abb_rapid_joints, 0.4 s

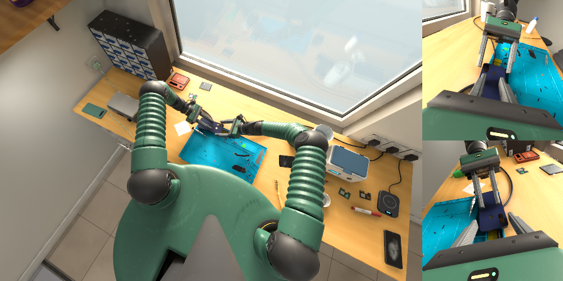R joints 2 90 30 72 47 33 43, 492 150 27, -6 80 -60, 100 6 -1, 82. L joints 31 87 3 68 50 69 25, 488 212 35, 5 -84 -54, -100 -7 1, 35. Torso joints 710. Camera 81 23 921, 33 15 -93, 41 -91 0
T_ROB_R: MoveAbsJ [2.5,89.7,29.7,72.2,46.8,32.8,42.9], vmax, fine, tool0;
T_ROB_R: g_MoveTo 82.0;
T_ROB_L: MoveAbsJ [31.3,87.0,2.7,67.9,50.5,69.5,25.4], vmax, fine, tool0;
T_ROB_L: g_MoveTo 35.1;
Set_torso [709.7];

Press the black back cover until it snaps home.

T_ROB_R: MoveAbsJ [2.5,89.6,29.7,72.3,46.8,32.7,42.9], vmax, fine, tool0;
T_ROB_L: MoveAbsJ [30.9,85.9,2.4,69.5,50.4,68.2,25.6], vmax, fine, tool0;
